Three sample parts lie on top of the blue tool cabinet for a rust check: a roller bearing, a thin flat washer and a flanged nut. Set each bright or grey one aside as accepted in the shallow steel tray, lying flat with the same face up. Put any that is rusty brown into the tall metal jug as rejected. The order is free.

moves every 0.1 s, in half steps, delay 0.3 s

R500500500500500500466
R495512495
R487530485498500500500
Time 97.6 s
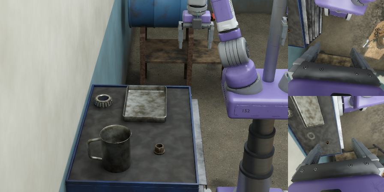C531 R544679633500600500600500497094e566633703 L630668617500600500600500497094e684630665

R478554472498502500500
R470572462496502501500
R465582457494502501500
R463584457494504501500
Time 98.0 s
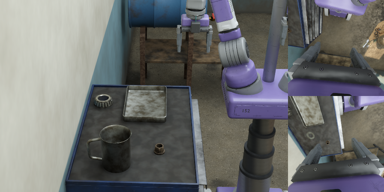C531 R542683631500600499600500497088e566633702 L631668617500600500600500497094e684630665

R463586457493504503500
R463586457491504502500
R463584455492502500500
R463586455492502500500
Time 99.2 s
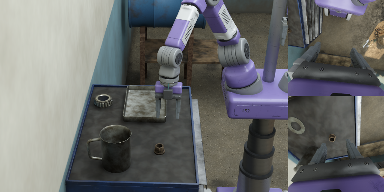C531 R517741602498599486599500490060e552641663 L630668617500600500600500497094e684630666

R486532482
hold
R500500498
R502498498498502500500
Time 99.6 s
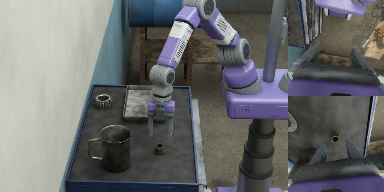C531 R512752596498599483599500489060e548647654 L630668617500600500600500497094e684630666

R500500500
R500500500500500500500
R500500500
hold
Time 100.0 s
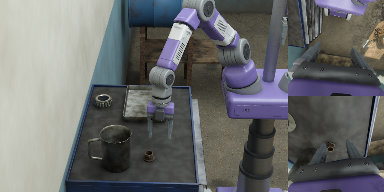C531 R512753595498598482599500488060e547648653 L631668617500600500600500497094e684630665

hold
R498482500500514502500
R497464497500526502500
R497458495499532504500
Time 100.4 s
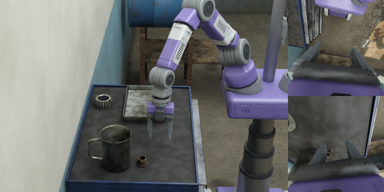C531 R512753596498598483599500489060e547648653 L631668617500600500600500497094e684630665

R495462493499536504500
R494466488499536504500
R492472482497536505500
R489484475497536505500
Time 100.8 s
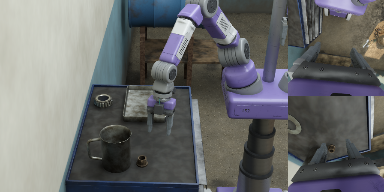C531 R511745595492598483594502466060e551644655 L631668617500600500600500497094e684630665

R488496473497536505500
R488506471495536505500
R488512471493536505500
R488514471493536505500
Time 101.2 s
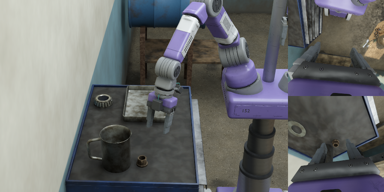C531 R509741591485598484583504445060e554643653 L631668617500600500600500497094e684630665

R488518473493536505500
R488522473493534505500
R489528477493534505500
R491532484493532505500
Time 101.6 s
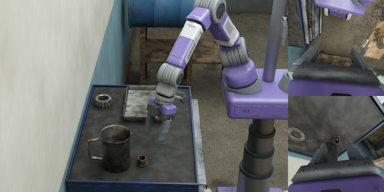C531 R507743584477596485565504424060e556646646 L630668617500600500600500497094e684630665

R494534488493528505500
R497522493495518505500
R500508498498506502500
hold
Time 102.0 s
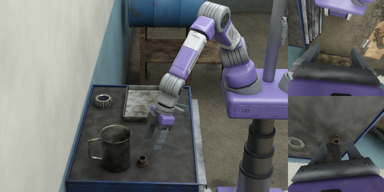C531 R505750580470595486544501410060e559651637 L630668617500600500600500497094e684630666

hold
R482508496500504500500
R467520491500508500500
R462532487500510500500
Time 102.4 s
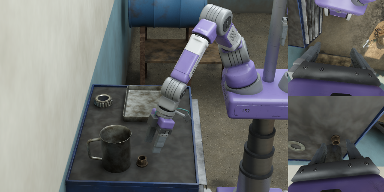C531 R504752579469594486540500408060e561652635 L630668617500600500600500497094e684630665

R466538488500510500500
R477538493500508500500
R488536497
R496528499
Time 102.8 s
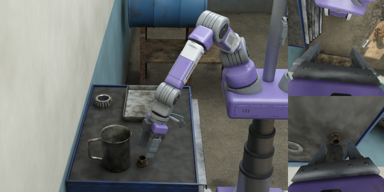C531 R498757577468594488534500406060e558657631 L630668617500600500600500497094e684630666

R498520500
R498510500
hold
hold
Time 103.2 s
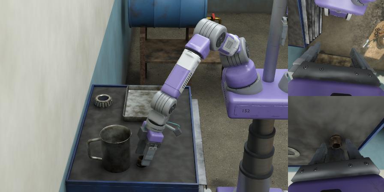C531 R496764577468594489532500405060e556663627 L630668617500600500600500497094e684630666

R500500500500500500460
R500500500500500500460
R500500500500500500460
hold
R500500500500500500460
R500500500500500500490
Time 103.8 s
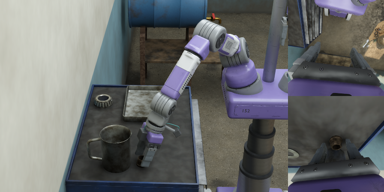C531 R495765577468594489532500405054e555664627 L630668617500600500600500497094e684630665

R500500500500500500490
R500500500500500500490
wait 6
R504478501
R508452502
R514424503
R515408505
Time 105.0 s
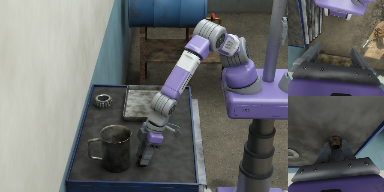C531 R495765577468594489532500405037e555664627 L630668617500600500600500497094e684630665

R515400505
R511400505500498498500
R497402503503494497500
R479406501503490497500
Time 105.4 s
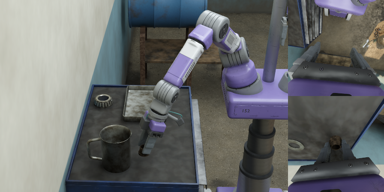C531 R498750577468594489532500405037e559656632 L630668617500600500600500497094e684630665

R451422499503486495500
R429440498504486493500
R414464499501486494500
R415484497501488496500
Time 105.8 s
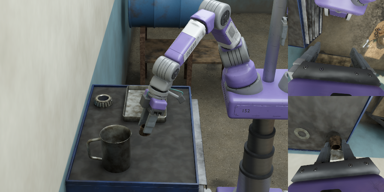C531 R496726578471595489537500407037e557649641 L631668617500600500600500497094e684630665

R437510498501490496500
R466528498500494498500
R488520499
R498504500
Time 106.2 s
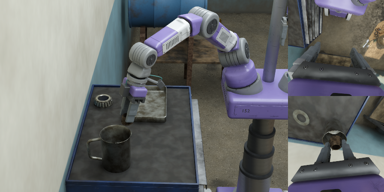C531 R481720578476596488545500411037e548658638 L630668617500600500600500497094e684630666

R500498500
hold
R498504500
R498520500
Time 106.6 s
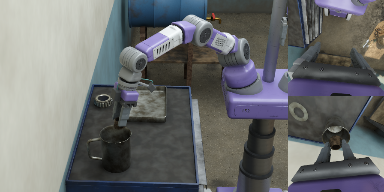C531 R476724578477597488547500412037e544663636 L630668617500600500600500497094e684630665

R494542499
R489564495
R484576490
R482576490
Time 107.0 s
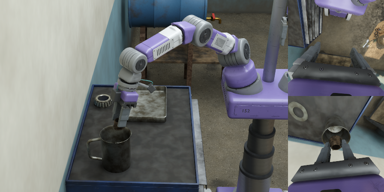C531 R476726578477597488547500412037e544664636 L630668617500600500600500497094e684630665

R484566490
R487552493
R491542494
R493532496
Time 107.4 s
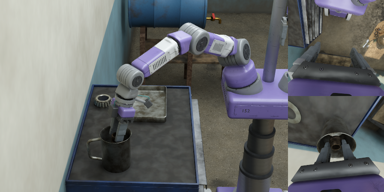C531 R473741576477597488547500412037e541671633 L630668617500600500600500497094e684630666

R495522497500500500510
R496510499500500500509
hold
hold
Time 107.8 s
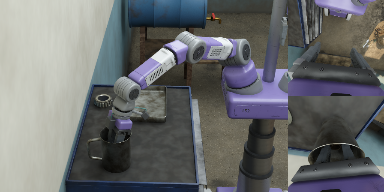C531 R470751575477597488547500412037e538678631 L630668617500600500600500497094e684630665

hold
R502500500
hold
hold
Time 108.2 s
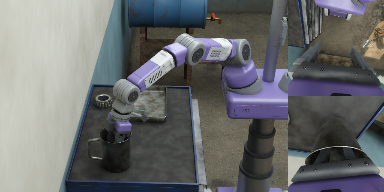C531 R470752575477597488547500412046e538679631 L630668617500600500600500497094e684630665

hold
R505478503
R511450507
R518422510
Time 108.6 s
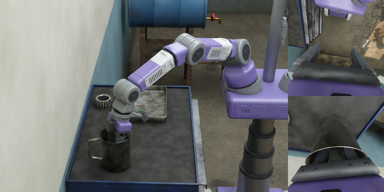C531 R470752575477597488547500412046e538679631 L630668617500600500600500497094e684630665

R523408516
R520406531500498498500
R515420551503496495540
R507446577506494493540
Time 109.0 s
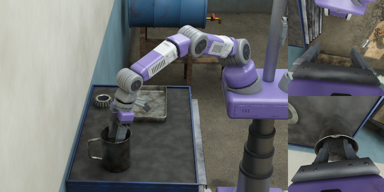C531 R473740576477597488547500412046e540672633 L630668617500600500600500497094e684630665

R500472598508494492540
R496490608509492490540
R496502606507492489540
R498526600507492487538
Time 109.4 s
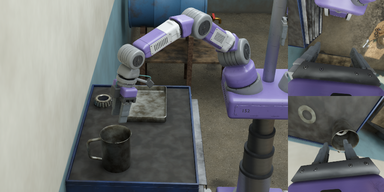C531 R475725590481598490550501414046e544658642 L631668617500600500600500497094e684630665

R499550588509492488500
R497576567509492490500
R500592547507492489500
R502600529506492491500
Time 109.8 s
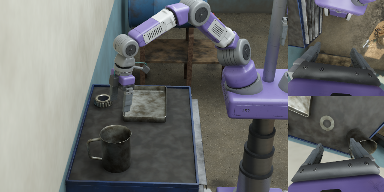C531 R475728612490599494555501417087e543651653 L631668617500600500600500497094e684630665

R500598518506494493500
R502582509504494493500
R501558504
R500530502
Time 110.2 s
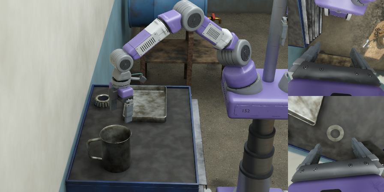C531 R475751622498600499561501421094e536658652 L630668617500600500600500497094e684630665

R500508500500500500500
hold
hold
R500516500
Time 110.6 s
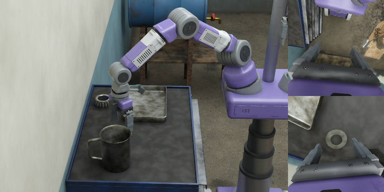C531 R475759622500600500562500422094e533662651 L630668617500600500600500497094e684630665

R500532498
R500538498
R500534500
R500526500
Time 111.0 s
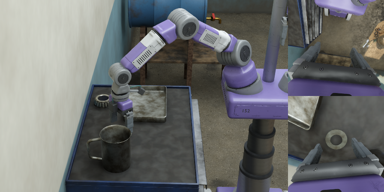C531 R475761622500600500562500422094e533663650 L631668617500600500600500497094e684630665

R500520500
hold
hold
hold
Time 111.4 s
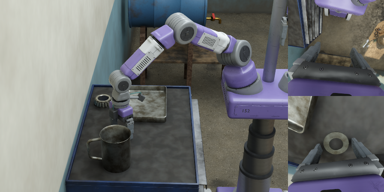C531 R475768622500600500562500422094e531666649 L630668617500600500600500497094e684630665

R500500500500500500460
R500500500500500500460
R500500500500500500460
R500500500500500500460
R500500500500500500490
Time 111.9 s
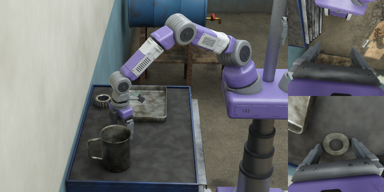C531 R475768622500600500562500422094e531667648 L631668617500600500600500497094e684630665

R500500500500500500490
R500500500500500500490
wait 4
R502474502
R503448507
R513426525
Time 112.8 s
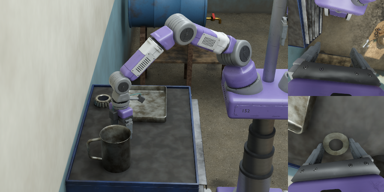C531 R475768622500600500562500422079e531667648 L630668617500600500600500497094e684630665

R526422549
R537438574
R543464592
R547486599
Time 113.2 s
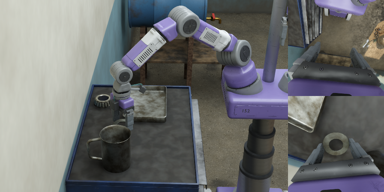C531 R477757626500600500562500422079e534661652 L630668617500600500600500497094e684630665

R547496599
R546508597
R543518590
R532530567
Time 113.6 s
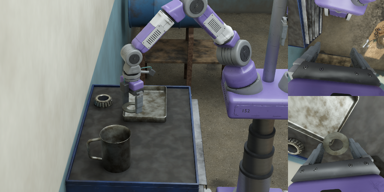C531 R486750645500600499562500422079e541647665 L630668617500600500600500497094e684630665

R518534539
R507524516
hold
R502500500
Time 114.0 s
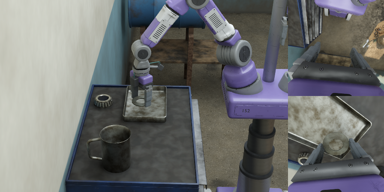C531 R494755662500600499562500422079e545642674 L631668618500600500600500497094e684630665

hold
R500502500
R498516500
R498532500
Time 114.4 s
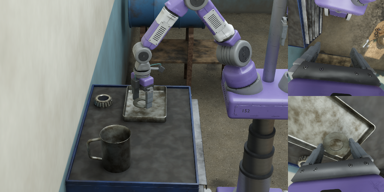C531 R495757663500600500562500422079e544643674 L631668617500600500600500497094e684630665

R500538500
R502536500
R500528500
R500520500500500500515
